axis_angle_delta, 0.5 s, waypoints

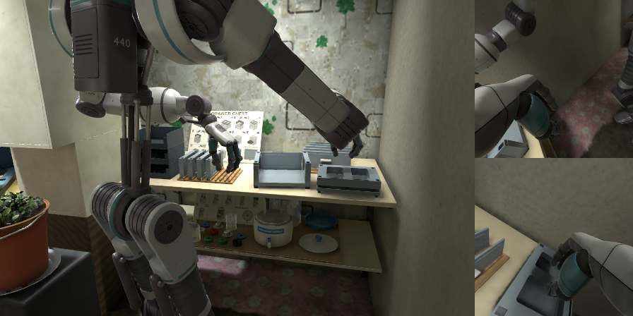R 804 -205 898, 1 0 -100, 40 -92 1, 42, tips 21 27 153, 30 89 154, 6 89 155. L 364 79 898, 0 -2 -100, -13 99 -2, 27, tips 21 -34 153, 30 -81 154, 6 -82 154. Base. Camera -501 -692 1253, 75 61 -27, 63 -78 -3

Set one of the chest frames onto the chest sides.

right position: -1.3 -1.8 -3.4; rotation: 0.00 0.45 -0.89 1.1; gripper: 4.2; thumb: 0.0 0.0 0.0
left position: 0.0 0.0 0.0; gripper: 2.7; thumb: 0.0 0.0 0.0; index: 0.0 -0.1 0.0; middle: 0.0 0.0 0.0
base: 0.0 0.0 0.0
